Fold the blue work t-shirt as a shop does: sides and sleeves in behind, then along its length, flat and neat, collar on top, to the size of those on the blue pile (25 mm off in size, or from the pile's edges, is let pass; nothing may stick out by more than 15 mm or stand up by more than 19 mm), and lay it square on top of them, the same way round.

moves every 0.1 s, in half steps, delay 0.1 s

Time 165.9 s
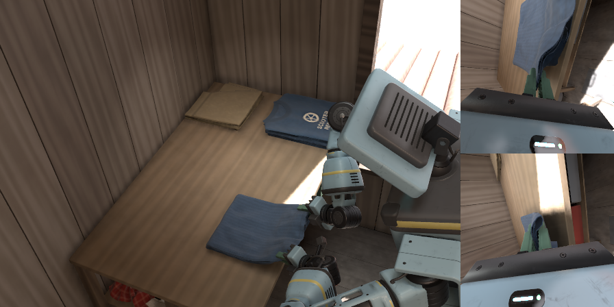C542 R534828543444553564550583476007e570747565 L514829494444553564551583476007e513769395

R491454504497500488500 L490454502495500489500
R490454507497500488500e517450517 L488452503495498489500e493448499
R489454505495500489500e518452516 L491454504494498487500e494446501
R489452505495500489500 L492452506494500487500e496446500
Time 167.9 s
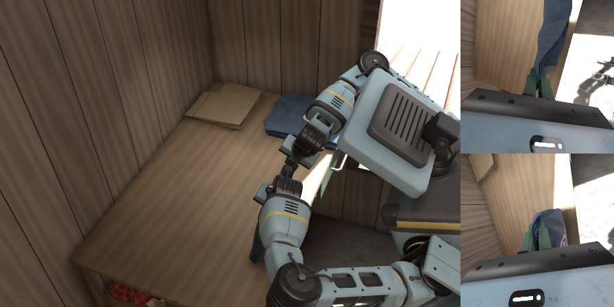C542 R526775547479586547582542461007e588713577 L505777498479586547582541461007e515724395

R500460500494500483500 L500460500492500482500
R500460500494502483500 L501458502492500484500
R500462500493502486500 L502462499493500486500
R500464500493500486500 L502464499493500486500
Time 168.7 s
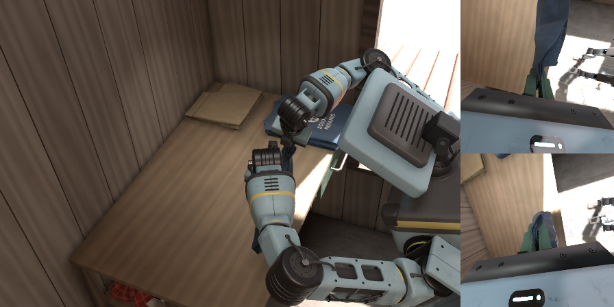C542 R526759547499593538589518458007e587710573 L505760498499593538589518458007e516719402

R502484499497500495500e501488488 L502486499497500495500
hold
L500500500
hold
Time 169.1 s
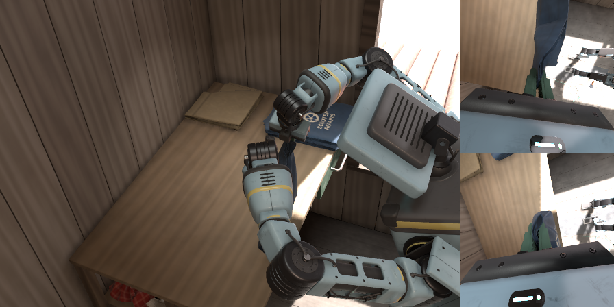C542 R526756547503593536590514458007e587707571 L505757498503593536590513458007e516717403

hold
hold
hold
L500502500499500498500
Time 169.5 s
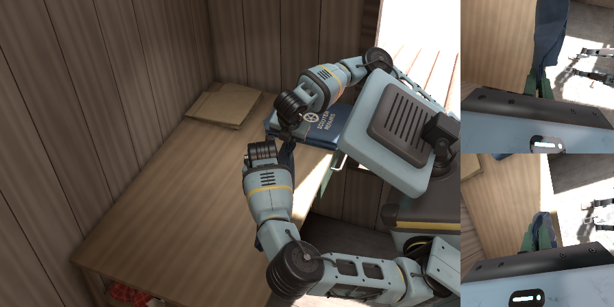C542 R526755547503593536590514458007e587707571 L505757498503593536590514458007e517717403

hold
hold
hold
hold
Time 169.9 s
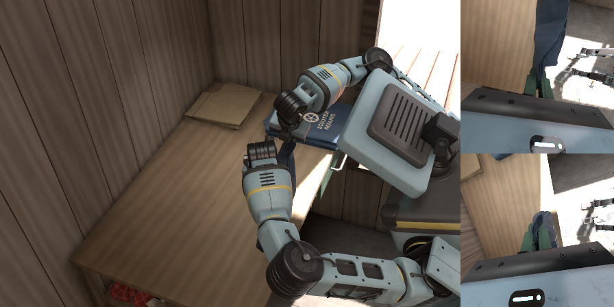C542 R526755547503593536590514458007e587707571 L505757498503593536590513458007e516717403

hold
hold
hold
hold
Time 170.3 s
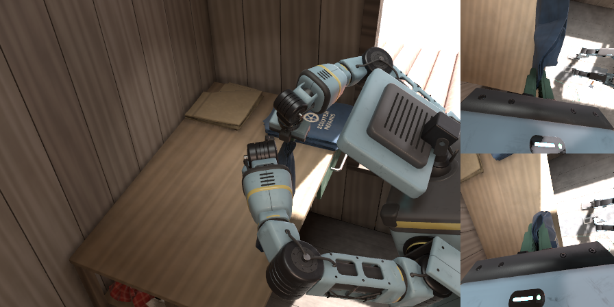C542 R526755547503593536590514458007e587707571 L505757498503593536590513458007e516717403

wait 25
B503498496
B508494486
L499500503 B516488471
B524482457
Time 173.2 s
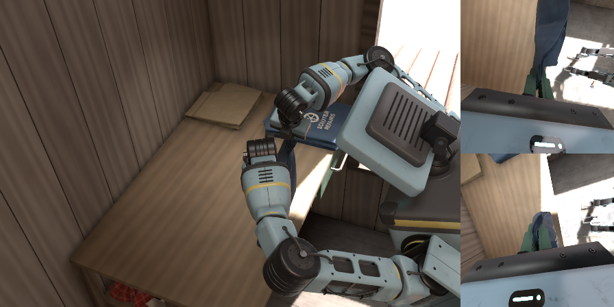C542 R527755551503593536588514455007e588707573 L505757503504593536588513455007e515717407

B530476445
B534472436
B537469430
B539468426
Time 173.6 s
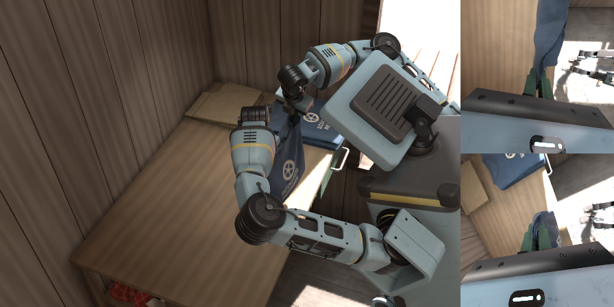C542 R535756584510593535580514441007e599707592 L505757540510593535580513441007e500717439

B539468426
B538469429
B535472435
B530476444
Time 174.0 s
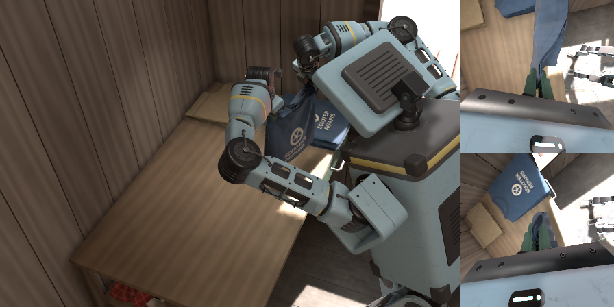C542 R554756622517593532565514425007e618707616 L515757585518593531565513425007e489717488

B523481456
B516487469
B509493483
hold
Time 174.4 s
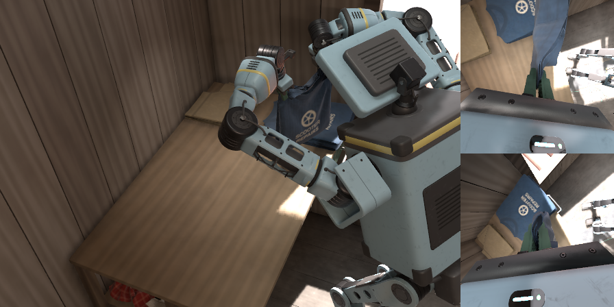C542 R569756641520593529556513418007e633707628 L526757609521593529556513418007e487717520

hold
hold
hold
hold
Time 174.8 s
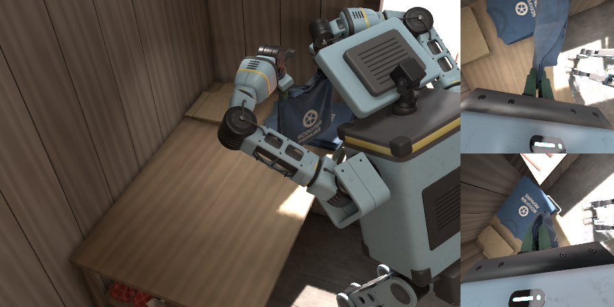C542 R569755640521593530556514418007e634707629 L526757609521593529556513418007e487717521

hold
hold
hold
hold
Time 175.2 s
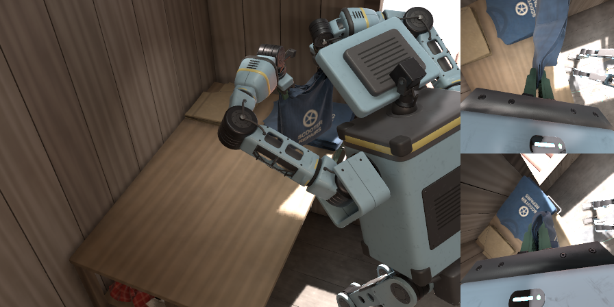C542 R569755640521593530555514418007e634707629 L526757609521593529556513418007e487717521

R500500500
hold
hold
hold
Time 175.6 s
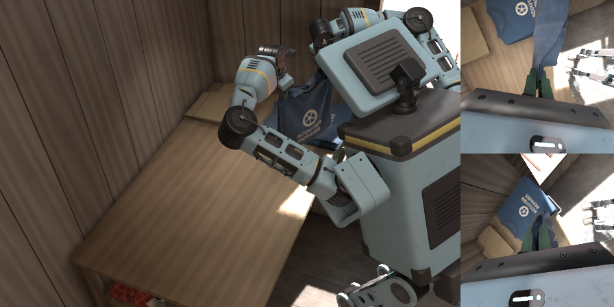C542 R569755640521593529555514418007e634707629 L526757609521593529556513418007e487717522

hold
hold
hold
hold
hold
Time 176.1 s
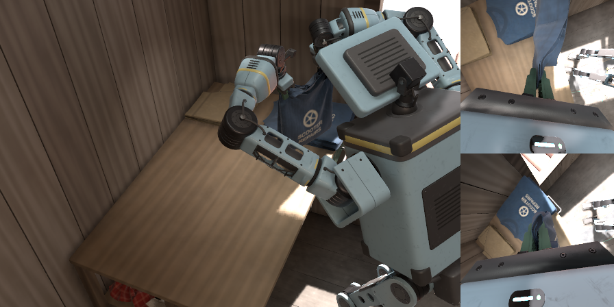C542 R569755640521593529555514418007e634707629 L526757609521593529556513418007e487717522

hold
hold
hold
hold
hold
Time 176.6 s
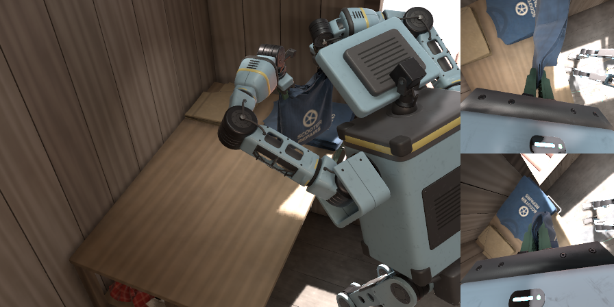C542 R569755640521593529555514418007e634707629 L526757609521593529556513418007e487717522

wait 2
R506500509500498500500 L509500504500498500500
R512500515500496500500 L516500508500496500500
R517500521500494500500 L524498511500494500500
R518500524500494500500 L525498512500494500500
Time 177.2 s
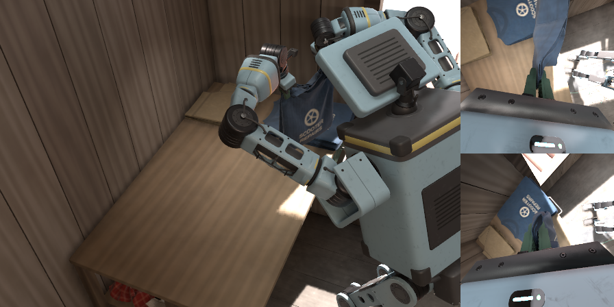C542 R570756642520593530557514419007e635707630 L528757610521593530557513419007e488717523

R518498527500494500500 L527498514500494500500
R518498527500492500500 L529500515500494500500
R520500528498492499500 L532500517500492500500
R521500529501492498500 L535500516500492500500e519482518
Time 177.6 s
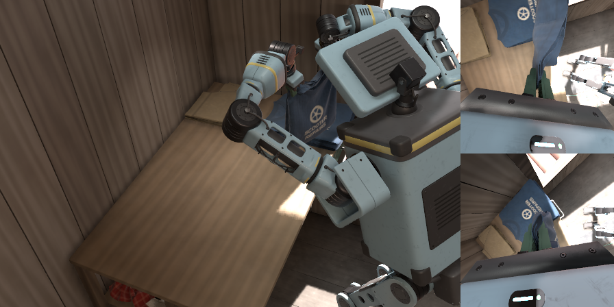C542 R574755648518593531562514423007e640708632 L534757613519593531562513422007e490715526

R525500531501490498500 L535498516502490501500
R525498531500490500500 L536498517502490501500
R526500532500490500500 L538500519500490500500
R526500532500490500500 L540500520500490500500
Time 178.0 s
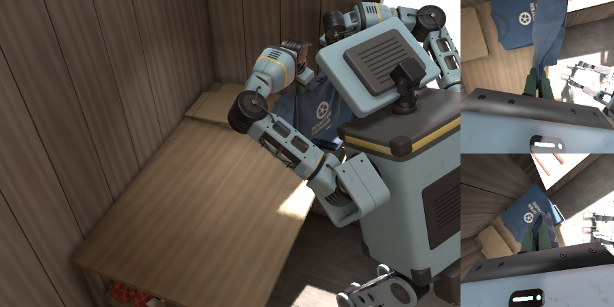C542 R579755655516593533567514427007e646709634 L542757617516593532567514427007e495712531

R526500532500490500500 L540500520500488500500
R526498532500490500500 L541500518500488500500
R528500534500488500500 L543500519500490500500e532482524
R528500534501488498500 L543498519501490498500
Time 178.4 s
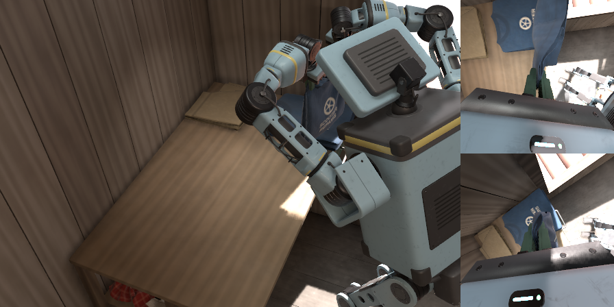C542 R585755662513593534573514433007e653711637 L551757621513593533573514433007e500709537

R529500532501488498500 L544498520501488498500
R529500532500490500500 L545500519502488501500
R532500531498490499500e534504504 L547500520502490501500
R533500530498490499500e533500501 L549500521500490500500
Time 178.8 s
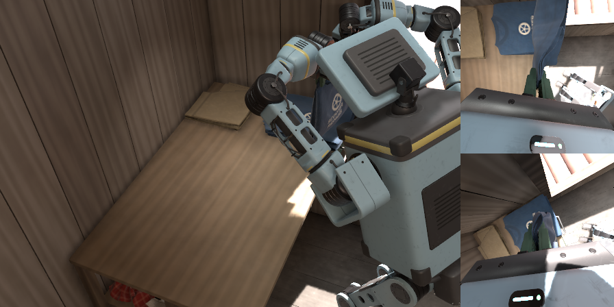C542 R591756669511593535578514439007e660713638 L560757625511593535578514439007e508706543

R531500529500490500500e535504502 L548502518500490500500
R531502529500490500500 L546504517500490500500
R531500526501490498500 L545500519501490498500
R528500526501490498500 L544500518500490500500
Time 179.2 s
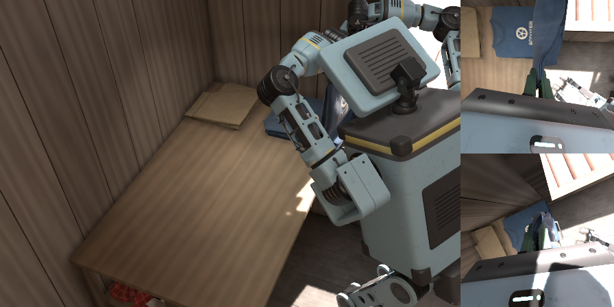C542 R598756675508593535582514445007e667714639 L571757629508593535582514445007e517704549

R526502525500490500500 L542502516500490500500
R526502525500490500500 L539502517500490500500e541494518
R524502526500490500500 L536502517501490498500e542492516
R520502523500492500500 L532502517501490498500
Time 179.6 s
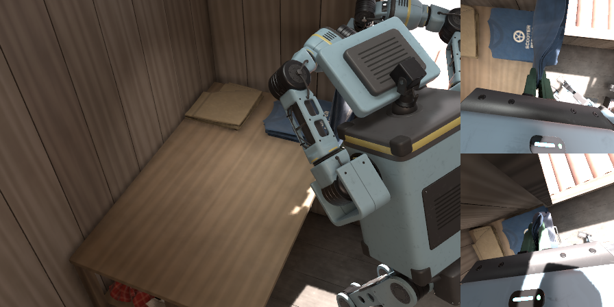C542 R604757680506593536586514451007e673716639 L580758633506593536586514451007e525703554

R516504523499492497500 L528504516501492498500
R513508521499492497500 L523508516498494499500
R511516520499494497500 L522516515498494496500
R512522518498494496500 L519522515498494496500
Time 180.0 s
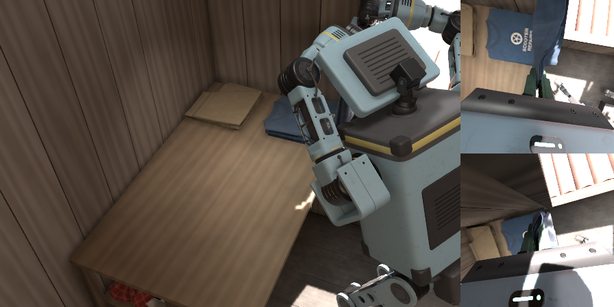C542 R607758685504593536589513456007e676718640 L585759637505593535589512455007e532703557

R510526517499494494500 L517526514499494497500
R509526516 L515524513499494497500
R505524513499496497500 L515524510499496497500
R505520511498496496500 L510520510499496497500
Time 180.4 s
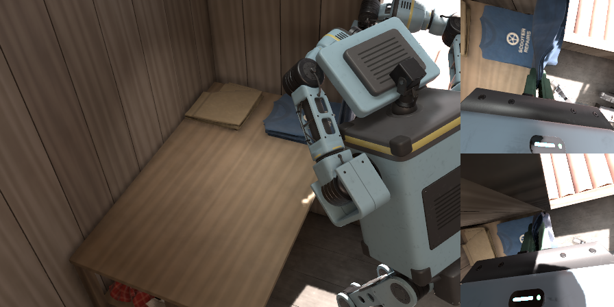C542 R609763689506593535590510458007e677721641 L589765639506594535590510459007e536707561

R503512507 L505512506499498497500
hold
hold
hold
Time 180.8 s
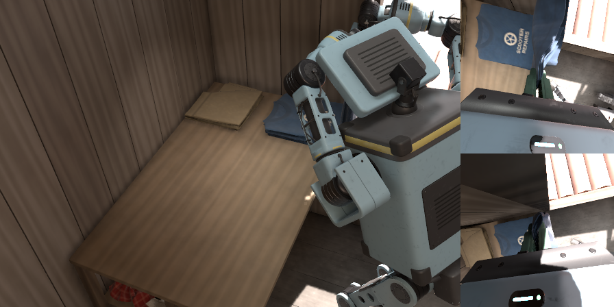C542 R610766690507594534591508460007e676722641 L590767641506594534591509459007e537709563

hold
hold
hold
hold
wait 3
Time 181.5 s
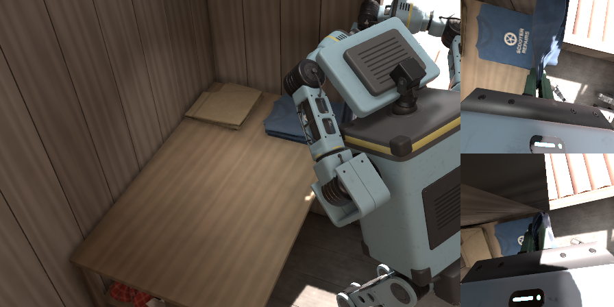C542 R610766690507594535591508460007e676722641 L590767640506594534591509459007e537709563

R504506493 L503508492
R508512488 L506514487500498500500
R509516487 L507516486
R506516487499498502500 L505516489
R501518491 L502516494
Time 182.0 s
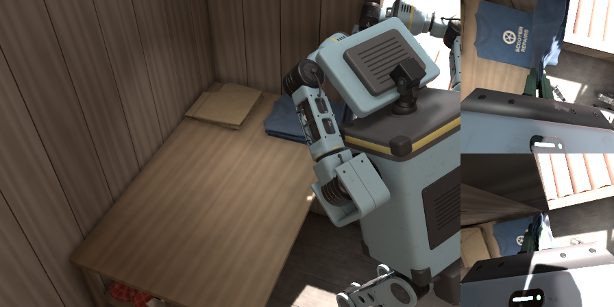C542 R611768688507594535591508459007e678723641 L591769638506594535591509460007e536708562

R497516498 L498516496
R491514503 L489514502
R481512507 L480512508
R473512511e471496504 L473512511
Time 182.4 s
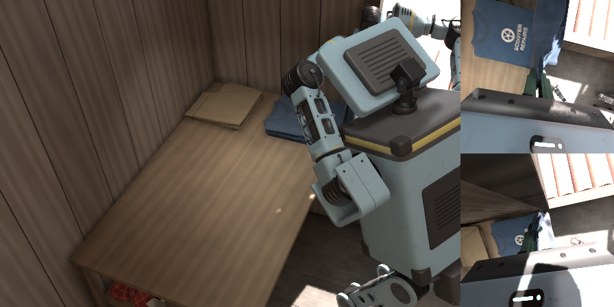C542 R611771687506594534591509460007e679725642 L591772638506594534591509460007e535709562

R469512513 L469512513
R471512514 L469512513
R472512513 L472512513
R472510513 L472510513
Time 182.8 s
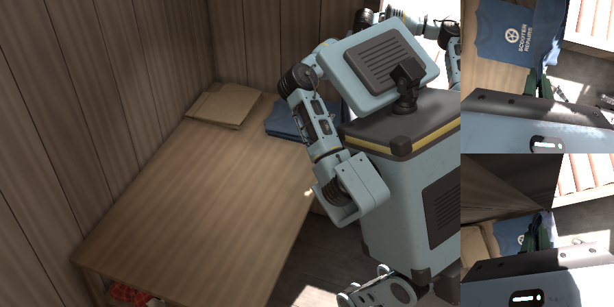C542 R605774690506594534591509460007e672725643 L585775640506594534591509460007e532712563

R471510511 L471510511
R469512513 L469512513
R469512513 L469512513
R469514513 L469514513
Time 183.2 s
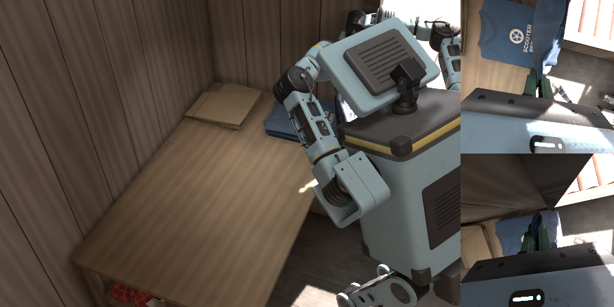C542 R598776693506594534591509460007e666726644 L579778643506594535591509460007e529715563

R469514513 L469514513
R469516513 L469516513
R471518511502500501500 L472518513
R472520513 L472520513
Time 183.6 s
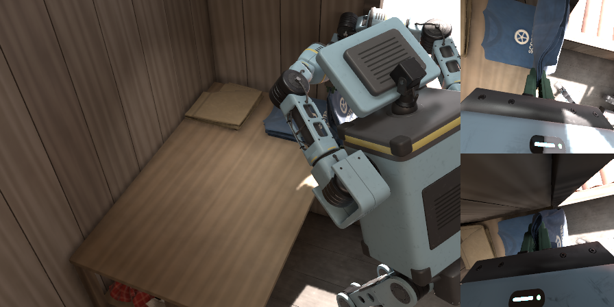C542 R592780695506594534591509460007e658728644 L572781646506594535591509460007e526718563

R472522513 L472522513
R472522513502498501500 L472524513e493510500
R473522511 L472522513502498501500e494508501
R473524511 L473522511
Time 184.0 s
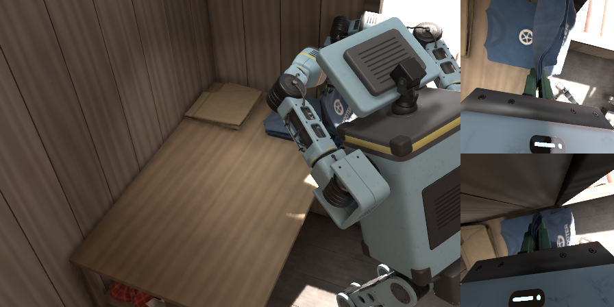C542 R586784698505594535591510460007e651731644 L566786649506594535591509460007e523722564

R473524511 L474524509
R473524511502500501500 L473524511500500500500
R474522509 L475522512501500503500
R476524510 L476524510
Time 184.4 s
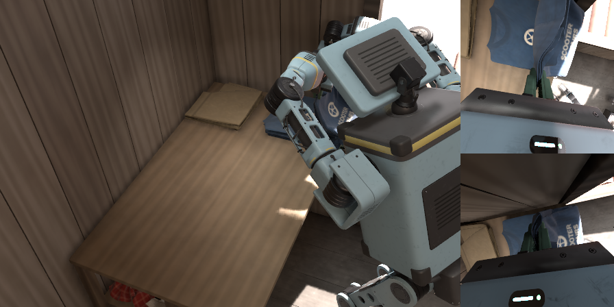C542 R580789701505594535591510460007e644734644 L560791651505593535591510460007e522725564

R476522510501498503500 L478522511
R476522510502498504500 L476522510501500503500
R476520510502500504500 L476520510502500504500
R479520510502500504500 L477520509
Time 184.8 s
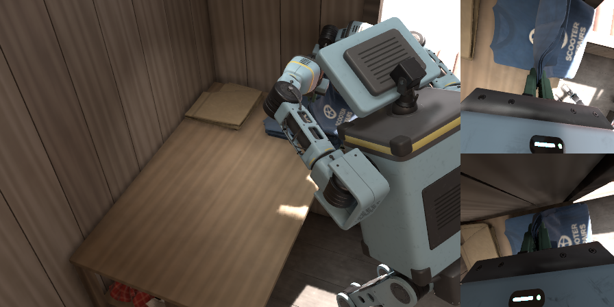C542 R575795703503593536591512460007e639738643 L555796653504593535591512460007e521729565

R480520508 L478522507501498503500
R480520508 L480520508502498504500
R481520507501498503500 L482518509e502506504
R483518508502500504500 L483518508502500501500
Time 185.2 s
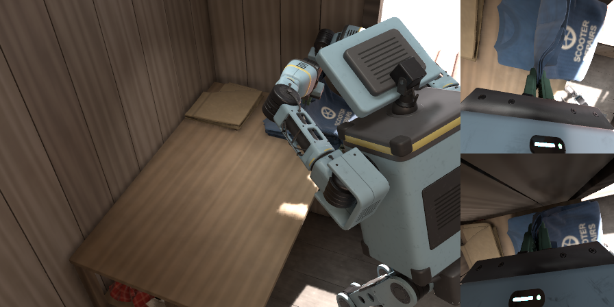C542 R571799705502593536591514460007e633742642 L551800655501593537591515460007e520732566

R486516507 L484516506501500503500
R484516506502500501500 L486516507
R484514506502498501500 L486516507
R487514505501498503500 L487514505502500501500
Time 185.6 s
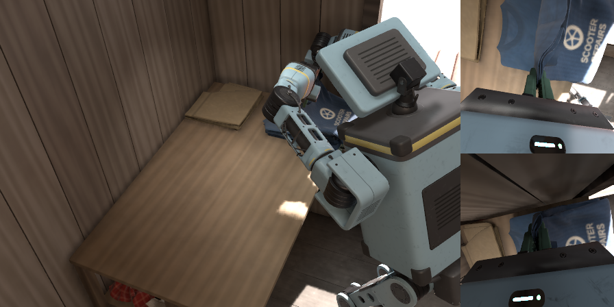C542 R567803706500593537590516460007e629745640 L547804657500593537590516460007e520734566

R489512505 L489510505
R495506504502500501500 L493506503502498501500
hold
hold
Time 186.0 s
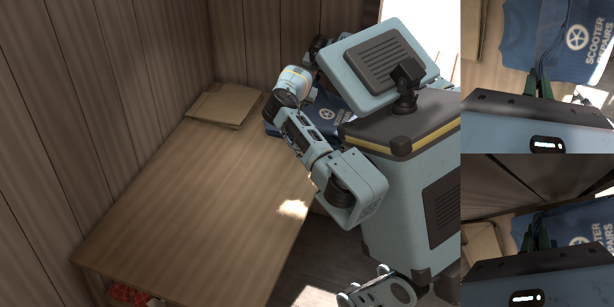C542 R565805707499593538590517460007e626747639 L545807658499593538590517461007e520736567

hold
L500500500
hold
R498500499
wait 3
L503500499
R504500498 L506500499 B501501501
R509500497 L508500498 B503502501
